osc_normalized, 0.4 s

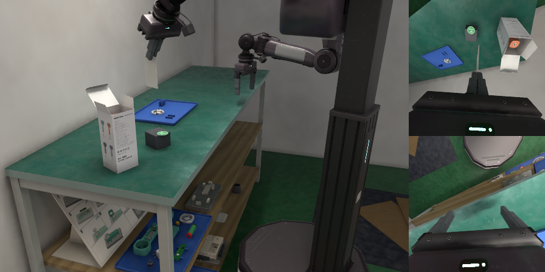R 410 -168 61, 0 0 -100, 0 100 0, 110. L 332 466 304, 52 -7 -85, 13 99 -1, 1. Base. Camera -417 1181 473, 57 -73 -38, -79 -62 0

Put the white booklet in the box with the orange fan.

[0.003, 0.003, -0.001, 0.000, 0.000, 0.000, -1.00, 0.039, 0.527, -0.003, 0.007, 0.007, 0.057, 1.00, 0.000, 0.000, 0.000]
